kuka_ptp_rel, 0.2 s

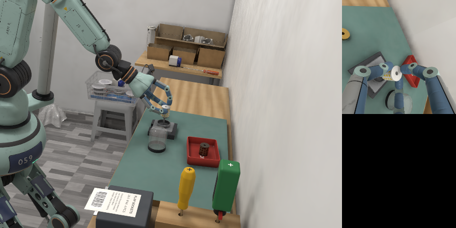R joints -26 0 130 -1 -15 54, 470 241 126, 72 40 -57, 67 -62 42, 22, tips 0 -22 146, 10 6 142, -21 12 146. Torso joints 159. Base. Camera 980 -694 606, -42 80 -43, 85 51 12

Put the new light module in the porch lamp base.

PTP_REL {A1 0.02, A2 0.22, A3 0.06, A4 -0.06, A5 -0.27, A6 0.05}
GRIP(7.2)
